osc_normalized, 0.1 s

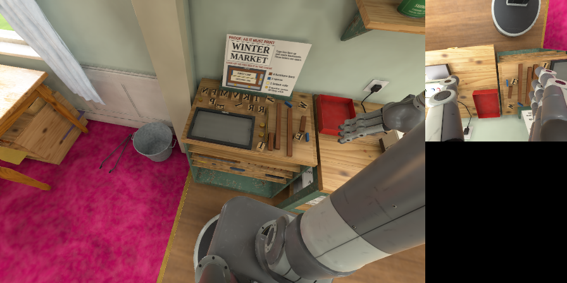R 479 -217 348, 0 0 -100, 0 100 0, 152, tips 0 -92 176, 30 90 178, 0 90 178, -30 90 178. Base. Camera 2 180 878, 46 17 -87, 35 -94 0

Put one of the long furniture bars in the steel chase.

[0.000, 0.000, 0.000, 0.000, 0.000, 0.000, -1.00, 0.000, 0.000, 0.000, 0.000, 0.000, 0.000, 0.000, 0.000, 0.000, 0.000, 0.000, 0.000, 0.019, 0.000, 0.007]
